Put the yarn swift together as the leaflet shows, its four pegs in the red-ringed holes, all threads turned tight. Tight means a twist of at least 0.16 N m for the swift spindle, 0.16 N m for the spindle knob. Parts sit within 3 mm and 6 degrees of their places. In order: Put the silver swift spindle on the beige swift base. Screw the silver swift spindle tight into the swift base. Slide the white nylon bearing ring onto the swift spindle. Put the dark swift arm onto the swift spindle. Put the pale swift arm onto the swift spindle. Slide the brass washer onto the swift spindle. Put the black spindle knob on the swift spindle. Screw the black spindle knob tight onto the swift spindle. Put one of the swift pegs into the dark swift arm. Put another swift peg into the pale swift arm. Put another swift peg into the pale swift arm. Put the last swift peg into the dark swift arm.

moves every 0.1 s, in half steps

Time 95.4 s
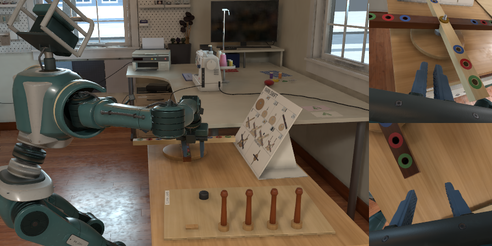C517 R505636588504596528599500487050e486576501 L457637675581553474470500405012e340629693

R518508388474476502500
R518508388476476502500e464500453
R518510386476474500500
R518510388476474498500
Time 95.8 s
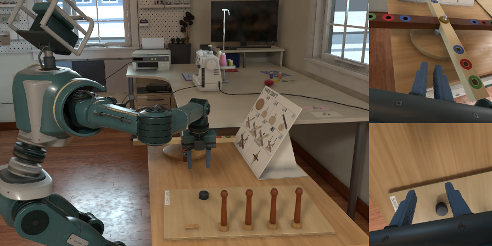C517 R508637564500599512600500507050e478576491 L457637675581553474470500405012e340629693

R519512394476476498500
R517522416480482498500
R511534441486488499500
R505536469
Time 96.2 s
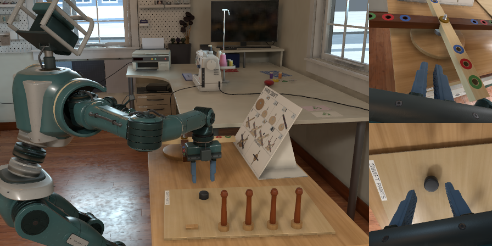C517 R511643548500600500598500519050e472578485 L457638675581553474470500405012e340629693

R503530488
R502518498
hold
R500500500
hold
R500502500
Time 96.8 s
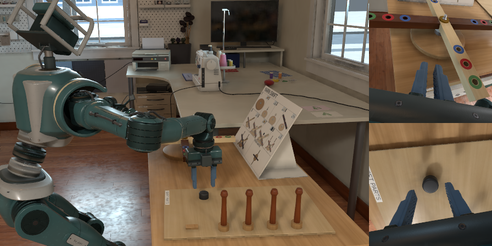C517 R511646547500600500598500519050e472578485 L457637675581553474470500405012e340629693

R500514500
R498528498
R498532498500498500500
R500528498
